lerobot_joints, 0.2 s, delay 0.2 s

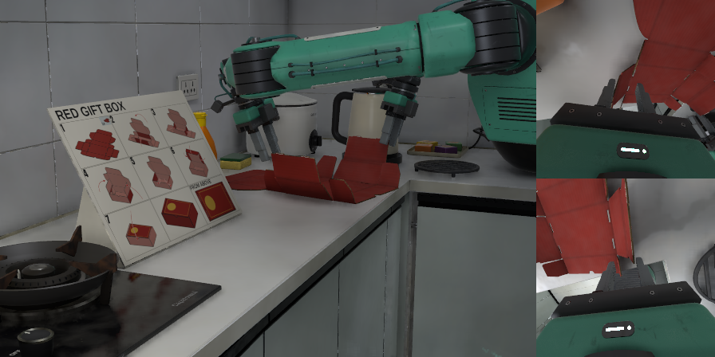R joints 83 53 -94 121 77 -68 65, 516 -177 111, 17 23 -96, 10 -97 -22, 38. L joints 80 32 -85 76 102 -88 48, 645 148 107, -25 -23 -94, 10 -97 21, 38. Torso joints 622. Base. Camera -484 1497 400, 63 -75 -20, -77 -64 0
{"right_j1.pos": 83.4, "right_j2.pos": 53.5, "right_j3.pos": -93.8, "right_j4.pos": 121.4, "right_j5.pos": 77.3, "right_j6.pos": -68.1, "right_j7.pos": 65.0, "right_grip.pos": 35, "left_j1.pos": 80.3, "left_j2.pos": 31.6, "left_j3.pos": -85.4, "left_j4.pos": 76.4, "left_j5.pos": 102.0, "left_j6.pos": -88.4, "left_j7.pos": 48.3, "left_grip.pos": 35, "t1.pos": 621.9, "forward.pos": 0.0, "left.pos": 0.0, "turn_left.pos": 0.0}

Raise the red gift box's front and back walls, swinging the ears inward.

{"right_j1.pos": 76.7, "right_j2.pos": 58.0, "right_j3.pos": -94.6, "right_j4.pos": 131.6, "right_j5.pos": 58.0, "right_j6.pos": -60.3, "right_j7.pos": 78.7, "right_grip.pos": 35, "left_j1.pos": 76.9, "left_j2.pos": 19.0, "left_j3.pos": -83.7, "left_j4.pos": 48.7, "left_j5.pos": 110.3, "left_j6.pos": -100.2, "left_j7.pos": 29.7, "left_grip.pos": 35, "t1.pos": 621.9, "forward.pos": -0.1, "left.pos": 0.0, "turn_left.pos": 0.0}
